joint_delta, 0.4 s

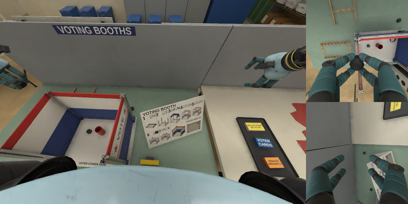R joints 113 88 -96 119 -101 79 32, 488 -400 477, 52 -7 -85, -85 0 -52, 56, tips 19 -37 131, 19 36 131, -19 36 131, -19 -36 131. L joints 96 84 -79 68 84 -106 70, 401 611 451, 0 0 -100, -7 -100 0, 8, tips 19 12 130, 19 -12 130, -19 -11 130, -19 10 130. Torso joints 810. Base. Camera 124 0 778, 55 4 -83, 7 -100 0

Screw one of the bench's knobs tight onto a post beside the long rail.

R500501500501500500500501t500499500i500500500m500500500r500499500 L500500500501500499500492t499490496i500517492m500516493r500483492 B502489506
